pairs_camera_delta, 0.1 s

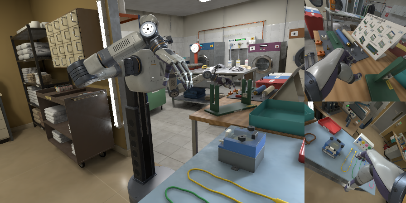R 94 -68 701, 9 96 26, 73 11 -67, 96, tips 15 -12 123, 21 106 124, 4 106 125, -13 107 122, -28 104 102. L 651 -120 1498, 48 73 -48, -85 23 -48, 23, tips 15 -21 124, 15 -73 125, 6 -43 74, -10 -40 66, -21 -39 59. Base. Camera 444, -8 -96 -26

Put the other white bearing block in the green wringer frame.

R: position x=+2 y=-2 z=+2 rotation rx=-0.1 ry=+0.0 rz=+0.1 thumb thumb_x=+0 thumb_y=+0 thumb_z=+0 | L: position x=+1 y=+1 z=+3 rotation rx=-0.1 ry=+0.0 rz=+0.1 grip=-1 thumb thumb_x=+0 thumb_y=+0 thumb_z=+0 index index_x=+0 index_y=+0 index_z=+0 middle middle_x=+0 middle_y=+0 middle_z=+0 ring ring_x=+0 ring_y=+0 ring_z=+0 little little_x=+0 little_y=+0 little_z=+0 | base forward=+1 left=+25 turn_left=+0.0
